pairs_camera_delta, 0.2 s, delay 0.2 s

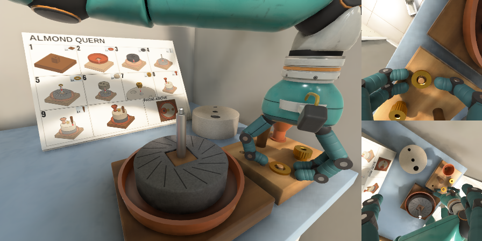R 112 -245 298, 0 93 37, 89 17 -42, 126, tips 0 -75 146, 12 74 147, -12 75 146. L 166 82 261, 0 93 38, -87 -19 46, 37, tips 0 27 130, 12 -27 131, -12 -27 131. Base. Head 8 22. Camera 1005, 0 -93 -37

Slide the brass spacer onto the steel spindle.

R: position x=+0 y=+0 z=+0 thumb thumb_x=+0 thumb_y=+0 thumb_z=+0 index index_x=+0 index_y=-1 index_z=+0 middle middle_x=+0 middle_y=+0 middle_z=+0 | L: position x=+0 y=+0 z=+0 grip=-12 thumb thumb_x=+0 thumb_y=-4 thumb_z=+0 index index_x=+0 index_y=+8 index_z=+0 middle middle_x=+0 middle_y=+8 middle_z=+0 | base forward=+0 left=+0 turn_left=+0.0
